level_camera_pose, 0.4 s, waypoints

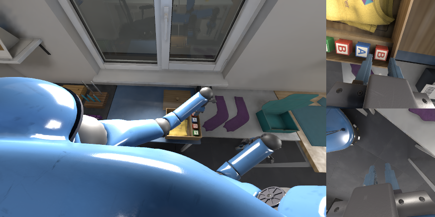R 509 753 109, 0 100 0, 75 0 66, 22. L 244 726 370, 0 100 1, 5 -1 100, 38. Base. Camera 846, 0 88 48, 100 0 0
R627688277500600500575500566022 L561681343500600501505499600038 B500500500

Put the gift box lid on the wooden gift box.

L556681350500600500505500600042
